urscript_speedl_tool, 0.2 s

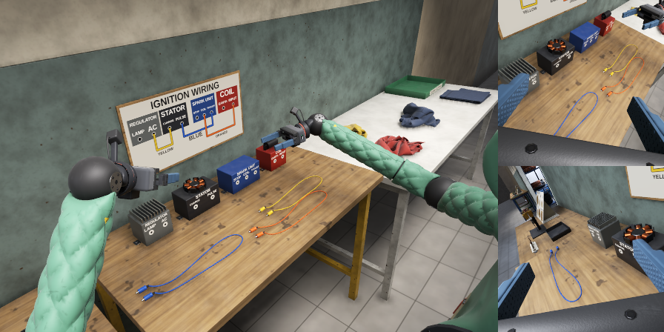R 50 540 1170, -91 16 -39, -37 14 92, 110. L -256 394 709, 18 46 87, 98 4 -22, 110. Camera 830, -3 47 88, 100 6 0

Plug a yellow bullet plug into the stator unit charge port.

speedl(in_tool([-0.149, 0.034, 0.073, 0.27, -0.73, -0.51]), a=5) # right
rq_move(0) # right
speedl(in_tool([0.000, 0.000, 0.000, 0.00, 0.00, 0.00]), a=5) # left
rq_move(0) # left
